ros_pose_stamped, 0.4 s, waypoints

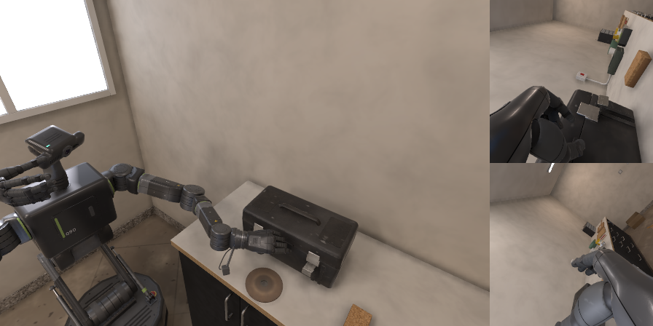R 338 -76 518, 24 96 11, 97 -25 6, 96, tips 15 -12 123, 21 106 124, 4 106 125, -13 107 122, -28 104 102. L 793 361 140, 45 70 -56, -80 3 -61, 16, tips 15 -25 124, 15 -69 126, 6 -44 75, -10 -40 66, -22 -39 60. Camera 1049 -205 885, -51 67 -54, 79 61 1
right_pose: {position: {x: 0.3385, y: -0.0763, z: 0.5183}, orientation: {x: -0.514, y: -0.425, z: -0.601, w: 0.441}}
right_gripper: {position: 0.0960}
right_thumb: {thumb_x: 0.0149, thumb_y: -0.0120, thumb_z: 0.1231}
right_index: {index_x: 0.0211, index_y: 0.1056, index_z: 0.1242}
right_middle: {middle_x: 0.0039, middle_y: 0.1063, middle_z: 0.1253}
right_ring: {ring_x: -0.0126, ring_y: 0.1067, ring_z: 0.1216}
right_little: {little_x: -0.0282, little_y: 0.1043, little_z: 0.1022}
left_pose: {position: {x: 0.7928, y: 0.3613, z: 0.1397}, orientation: {x: -0.696, y: 0.543, z: 0.042, w: 0.467}}
left_gripper: {position: 0.0164}
left_thumb: {thumb_x: 0.0149, thumb_y: -0.0248, thumb_z: 0.1241}
left_index: {index_x: 0.0151, index_y: -0.0688, index_z: 0.1258}
left_middle: {middle_x: 0.0061, middle_y: -0.0438, middle_z: 0.0746}
left_ring: {ring_x: -0.0101, ring_y: -0.0404, ring_z: 0.0663}
left_little: {little_x: -0.0215, little_y: -0.0394, little_z: 0.0596}

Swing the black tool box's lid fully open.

right_pose: {position: {x: 0.3383, y: -0.0760, z: 0.5186}, orientation: {x: -0.514, y: -0.425, z: -0.601, w: 0.440}}
left_pose: {position: {x: 0.7970, y: 0.3630, z: 0.1161}, orientation: {x: -0.673, y: 0.550, z: 0.073, w: 0.489}}
left_thumb: {thumb_x: 0.0151, thumb_y: -0.0246, thumb_z: 0.1242}
left_index: {index_x: 0.0151, index_y: -0.0693, index_z: 0.1262}
left_middle: {middle_x: 0.0060, middle_y: -0.0437, middle_z: 0.0746}
left_ring: {ring_x: -0.0101, ring_y: -0.0404, ring_z: 0.0667}
left_little: {little_x: -0.0211, little_y: -0.0397, little_z: 0.0594}
